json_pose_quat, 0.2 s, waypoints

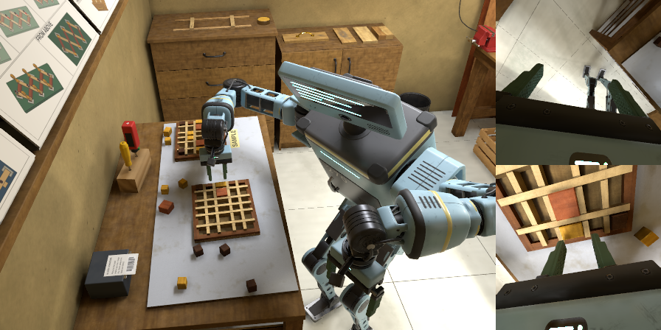R 404 -361 78, 1 0 -100, 89 -45 1, 43. L 477 337 251, 0 0 -100, 0 -100 0, 110. Base. Camera 956 653 1057, -44 -64 -63, -81 58 -3
{"right": {"position": [0.404, -0.361, 0.078], "rotation": [0.003, 0.853, 0.522, 0.002], "gripper": 0.043}, "left": {"position": [0.477, 0.337, 0.251], "rotation": [0.000, 1.000, 0.000, 0.000], "gripper": 0.110}, "base": [0.000, 0.000, 0.000]}

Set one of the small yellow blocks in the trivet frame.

{"right": {"position": [0.405, -0.406, 0.090], "rotation": [0.002, 0.855, 0.519, 0.002], "gripper": 0.041}, "left": {"position": [0.477, 0.337, 0.252]}}
